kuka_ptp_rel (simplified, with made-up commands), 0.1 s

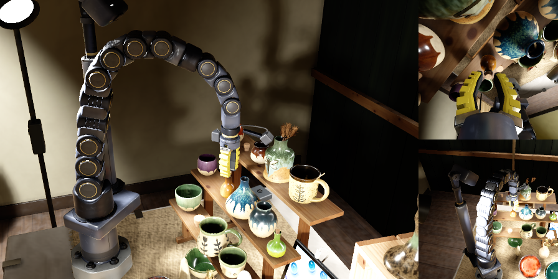R joints -33 4 1 26 -3 21 33, 297 182 299, 0 -1 -100, 0 -100 1, 22. Camera 703 -702 864, -42 79 -45, 89 47 0

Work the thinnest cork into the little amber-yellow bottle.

PTP_REL {A1 0.00, A2 -0.06, A3 0.00, A4 -0.10, A5 0.02, A6 0.19, A7 -0.02}
GRIP(0.7)
